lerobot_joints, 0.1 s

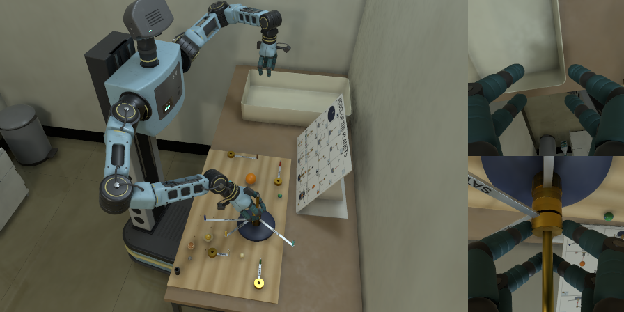R joints 66 69 -84 115 50 -41 -53, 548 -229 96, 62 26 -74, -38 92 0, 25, tips 18 -19 130, 19 22 131, -19 5 125, -19 -5 125. L joints 144 82 -126 114 104 -103 122, 387 371 272, 0 0 -100, 0 -100 0, 43, tips 19 30 131, 19 -29 131, -19 -29 131, -19 29 131. Torso joints 668. Base. Camera 738 -1008 1175, -24 66 -71, 94 34 0
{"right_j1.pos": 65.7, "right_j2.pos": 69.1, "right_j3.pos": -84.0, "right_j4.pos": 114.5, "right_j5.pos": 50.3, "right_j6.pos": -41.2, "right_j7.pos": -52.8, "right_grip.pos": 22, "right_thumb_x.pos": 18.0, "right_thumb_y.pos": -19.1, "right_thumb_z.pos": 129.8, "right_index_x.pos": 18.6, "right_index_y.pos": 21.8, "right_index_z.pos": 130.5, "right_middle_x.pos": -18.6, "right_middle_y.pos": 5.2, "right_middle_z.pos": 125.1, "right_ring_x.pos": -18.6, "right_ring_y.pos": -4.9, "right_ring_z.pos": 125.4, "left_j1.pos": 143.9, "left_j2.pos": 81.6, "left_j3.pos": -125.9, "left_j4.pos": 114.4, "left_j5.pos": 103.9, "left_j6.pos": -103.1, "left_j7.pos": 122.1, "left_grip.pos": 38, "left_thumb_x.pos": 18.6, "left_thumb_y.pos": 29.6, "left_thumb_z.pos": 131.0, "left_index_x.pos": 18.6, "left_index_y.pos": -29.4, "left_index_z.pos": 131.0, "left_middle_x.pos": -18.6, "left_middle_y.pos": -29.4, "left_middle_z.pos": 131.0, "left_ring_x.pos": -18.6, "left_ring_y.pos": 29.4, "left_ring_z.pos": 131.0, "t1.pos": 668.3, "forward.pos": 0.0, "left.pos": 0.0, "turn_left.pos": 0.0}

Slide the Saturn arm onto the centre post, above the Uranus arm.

{"right_j1.pos": 65.5, "right_j2.pos": 68.9, "right_j3.pos": -84.1, "right_j4.pos": 114.4, "right_j5.pos": 49.8, "right_j6.pos": -41.1, "right_j7.pos": -52.5, "right_grip.pos": 9, "right_thumb_x.pos": 19.0, "right_thumb_y.pos": -0.1, "right_thumb_z.pos": 122.3, "right_index_x.pos": 18.6, "right_index_y.pos": -11.2, "right_index_z.pos": 113.0, "right_middle_x.pos": -18.6, "right_middle_y.pos": -8.8, "right_middle_z.pos": 117.1, "right_ring_x.pos": -18.6, "right_ring_y.pos": 9.1, "right_ring_z.pos": 116.9, "left_j1.pos": 143.9, "left_j2.pos": 81.6, "left_j3.pos": -125.9, "left_j4.pos": 114.4, "left_j5.pos": 103.9, "left_j6.pos": -103.1, "left_j7.pos": 122.1, "left_grip.pos": 38, "left_thumb_x.pos": 18.6, "left_thumb_y.pos": 29.5, "left_thumb_z.pos": 131.3, "left_index_x.pos": 18.6, "left_index_y.pos": -29.4, "left_index_z.pos": 131.5, "left_middle_x.pos": -18.6, "left_middle_y.pos": -29.4, "left_middle_z.pos": 131.5, "left_ring_x.pos": -18.6, "left_ring_y.pos": 29.4, "left_ring_z.pos": 131.5, "t1.pos": 668.3, "forward.pos": 0.0, "left.pos": -0.1, "turn_left.pos": 0.0}
